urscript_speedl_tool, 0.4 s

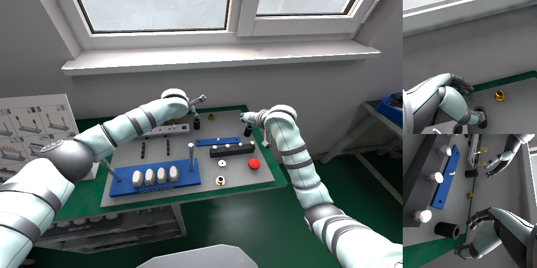R 219 464 466, 37 79 49, -80 0 61, 46, tips 13 10 105, 20 69 105, 5 69 105. L -17 444 505, 48 85 20, 39 0 -92, 46, tips 13 -10 104, 20 -68 106, 5 -69 105. Base. Head -9 41. Camera 550, 2 76 65, 100 -2 0

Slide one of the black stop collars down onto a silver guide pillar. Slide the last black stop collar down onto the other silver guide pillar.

speedl(in_tool([0.000, 0.000, -0.001, 0.00, 0.00, 0.00]), a=5) # right
rq_move(109) # right
set_thumb([0.000, 0.000, 0.000]) # right
set_index([0.000, 0.000, 0.000]) # right
set_middle([0.000, 0.000, 0.000]) # right
speedl(in_tool([-0.009, -0.004, 0.029, 0.00, 0.00, 0.00]), a=5) # left
rq_move(109) # left
set_thumb([0.000, 0.000, 0.000]) # left
set_index([0.000, 0.000, 0.000]) # left
set_middle([0.000, 0.000, 0.000]) # left
set_base([0.000, 0.000, 0.000])
set_head([0.00, 0.00])
